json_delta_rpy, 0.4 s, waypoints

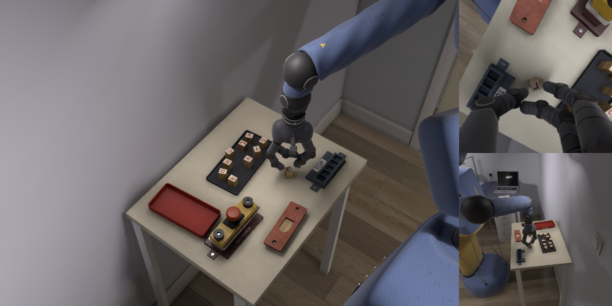R 629 -117 61, 0 1 -100, 62 78 1, 6, tips 0 -24 177, 15 23 178, -15 -15 154. Camera -121 514 1294, 55 -32 -77, -53 -85 -3

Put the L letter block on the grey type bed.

{"arm": {"position": {"x": 0.6, "y": -0.2, "z": -19.6}, "rotation": {"roll": -0.4, "pitch": 0.2, "yaw": 0.0}, "grip": 0.03, "thumb": {"thumb_x": 0.0, "thumb_y": -0.4, "thumb_z": 0.1}, "index": {"index_x": 0.0, "index_y": -0.1, "index_z": 0.7}, "middle": {"middle_x": 0.0, "middle_y": 0.2, "middle_z": -0.6}}}
